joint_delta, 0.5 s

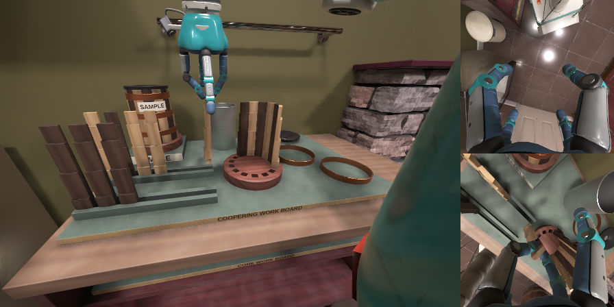R joints 83 73 -65 123 -92 95 11, 420 -285 226, 20 -14 -97, -55 -84 1, 2, tips 0 -6 122, 76 0 122, 0 9 122, -82 0 119. L joints 82 100 -58 130 -65 94 -101, 314 359 282, 1 -1 -100, -89 -46 0, 102, tips 0 58 123, 58 0 123, 0 -58 123, -58 0 123. Torso joints 450. Base. Head -46 26. Camera 140 -67 255, 62 -65 -43, -72 -69 0

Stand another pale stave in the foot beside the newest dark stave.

R477548485436527564816498t500520485i500500500m500471476r502500501 L500500500500500500500501t500500500i500500501m500500501r500500501 B500500500
